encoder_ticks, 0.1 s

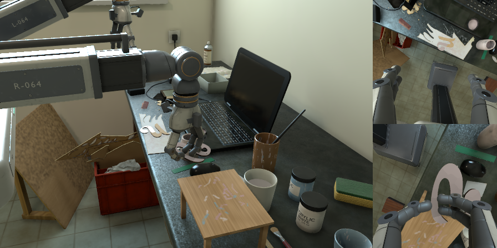R joints 7 91 68 0 -91 -29, 534 -231 152, -1 0 -100, 93 37 -1, 9, tips 0 -14 129, 12 12 130, -12 13 131. L joints 10 111 97 0 -111 90, 527 257 329, 0 0 -100, 17 -99 0, 126, tips 0 75 145, 12 -74 147, -12 -74 147. Torso joints 686. Camera 241 -839 579, 39 81 -44, 90 -44 1
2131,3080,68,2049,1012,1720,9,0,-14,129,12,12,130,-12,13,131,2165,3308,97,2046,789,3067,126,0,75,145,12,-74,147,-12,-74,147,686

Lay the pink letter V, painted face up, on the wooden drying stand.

2207,3082,77,2048,1009,1643,0,0,-12,129,12,10,129,-12,9,129,2165,3308,97,2046,789,3067,126,0,75,145,12,-74,147,-12,-74,147,686
